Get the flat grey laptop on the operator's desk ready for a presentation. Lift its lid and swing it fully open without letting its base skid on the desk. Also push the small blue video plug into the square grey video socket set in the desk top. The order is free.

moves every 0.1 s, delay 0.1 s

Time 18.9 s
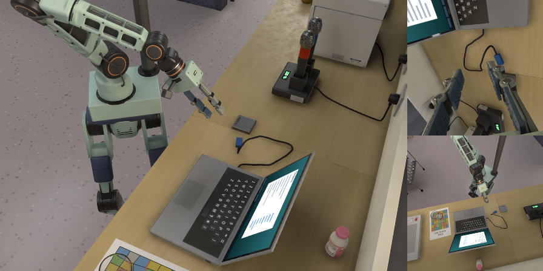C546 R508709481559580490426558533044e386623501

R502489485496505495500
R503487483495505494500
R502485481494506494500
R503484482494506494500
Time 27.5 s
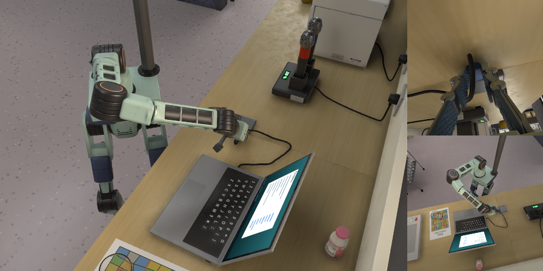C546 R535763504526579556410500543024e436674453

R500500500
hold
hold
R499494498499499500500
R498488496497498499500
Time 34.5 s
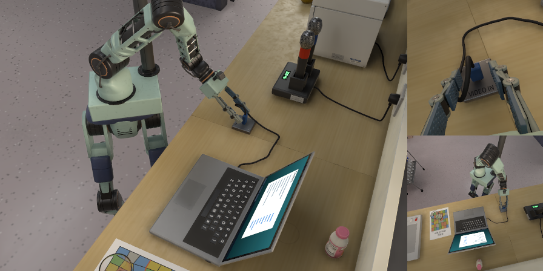C546 R537754525567562459448499414050e475635510

R488484507504500507500
R483478510505500509500
R480475511505500510500e451465515
R481476510505500510500e450468518
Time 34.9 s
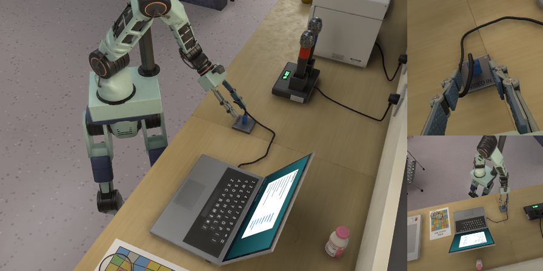C546 R532748528560570463448499415050e463625513

R486482509505500508500
R490488508503499505500
R494494507502499503500
hold
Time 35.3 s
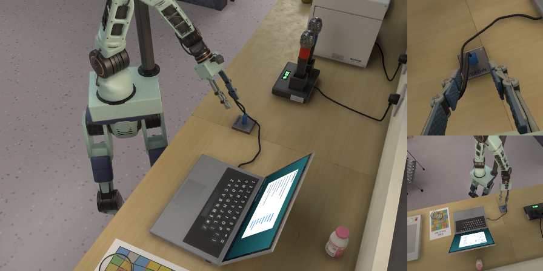C546 R527740530552579467448499415050e447615519

hold
hold
R497499504
R499499502
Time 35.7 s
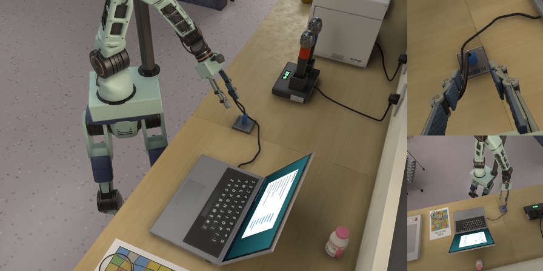C546 R527740530551580467447498415050e447615520

R503500498500499500500
R506500493500500500500
R508496490
R510492488
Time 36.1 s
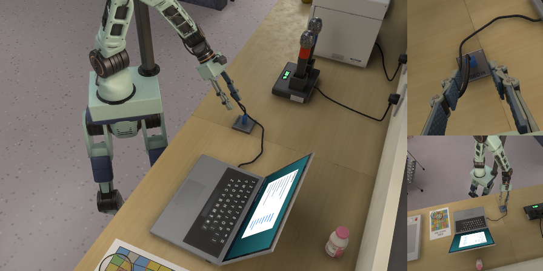C546 R529740528550580467447498415050e448616518

R511489488
R511488489
R508490491
R505493494
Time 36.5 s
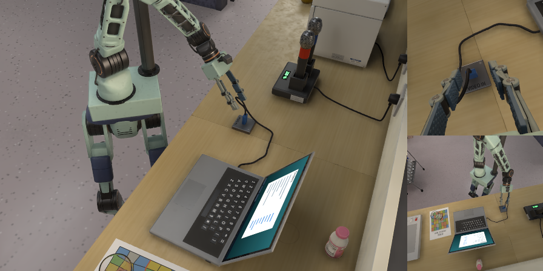C546 R533735523551580467447499415050e445615518

hold
R501499500
hold
hold
R501495499500500500540
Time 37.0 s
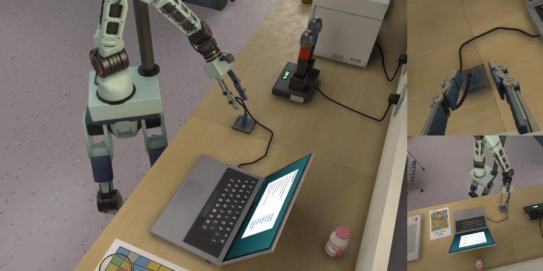C546 R534734522551580467447499415050e443614518

R501489499
R502479498
R503473498
R503477498
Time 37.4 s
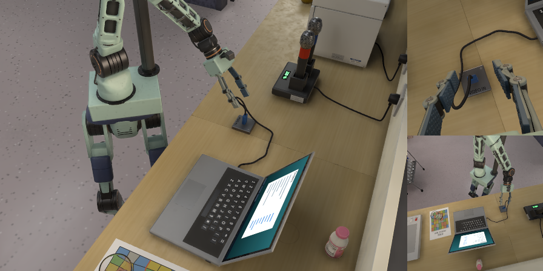C546 R535729522551580467447499415070e439612522

R502485499
R502493499
hold
hold
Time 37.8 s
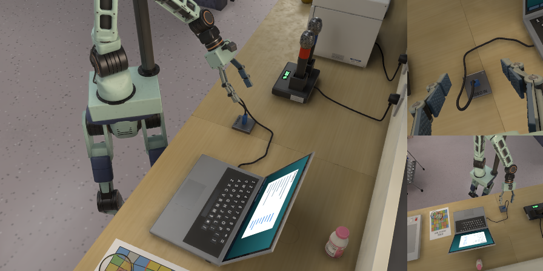C546 R536721521551580467447499415090e433610527

hold
hold
hold
hold
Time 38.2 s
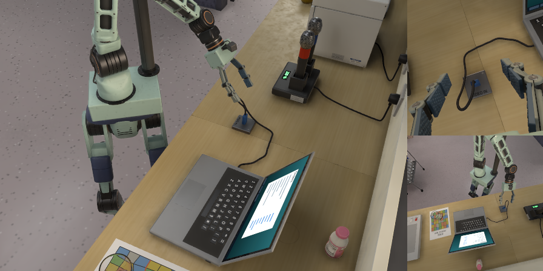C546 R536721521551579467447499415090e433610527

hold
hold
hold
hold
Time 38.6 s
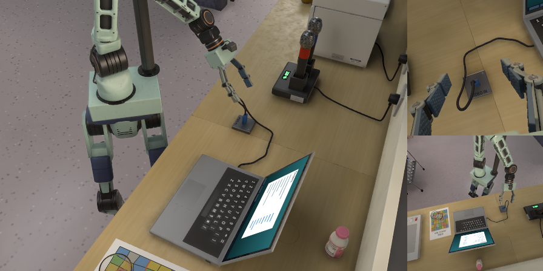C546 R536721521551579467447499415090e433610527

done
